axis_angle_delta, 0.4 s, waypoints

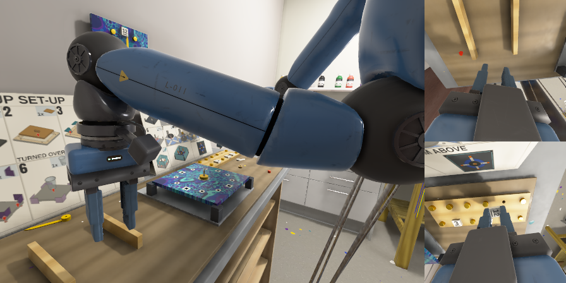R 582 -382 925, 1 0 -100, 10 -100 0, 23. L 399 303 948, 0 0 -100, -32 -95 0, 34. Base. Camera 145 461 1136, 49 -85 -21, -86 -51 5

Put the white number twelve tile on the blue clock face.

right position: -2.1 12.4 1.9; rotation: 0.00 0.01 1.00 27.5; gripper: 0.0
left position: 0.0 0.0 0.0
base: 0.0 0.0 0.0
